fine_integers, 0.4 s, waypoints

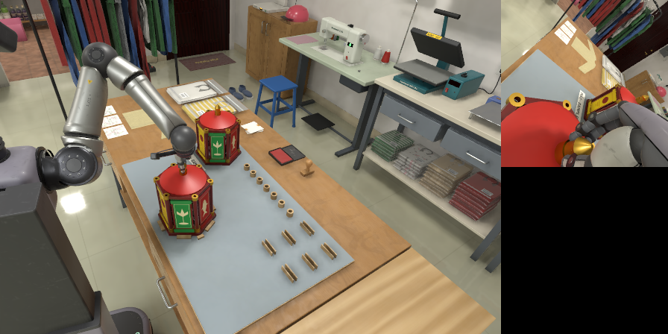R 166 -430 250, 0 0 -100, 100 -10 0, 14, tips 12 23 105, 21 48 105, 5 51 105, -8 36 46. Base. Camera -678 -357 931, 73 -27 -63, -31 -95 5
16589,-42974,24971,23280,21069,-3,1370,1229,2308,10539,2078,4811,10532,456,5067,10519,-827,3644,4649,0,0,0

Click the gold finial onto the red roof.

16566,-42900,24280,23289,21056,-4,0,1435,4388,9908,1876,4016,10232,440,3996,10029,-829,3647,4641,-9,-3,0
